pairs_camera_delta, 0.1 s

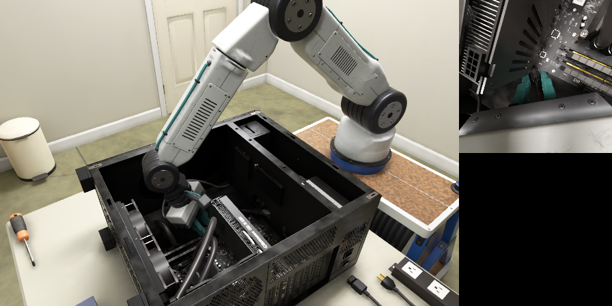R -66 196 862, 40 71 58, -33 70 -63, 23. Camera 721, -1 -80 -60

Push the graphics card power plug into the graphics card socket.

position x=+2 y=+3 z=+2 rotation rx=+0.0 ry=+0.0 rz=+0.1
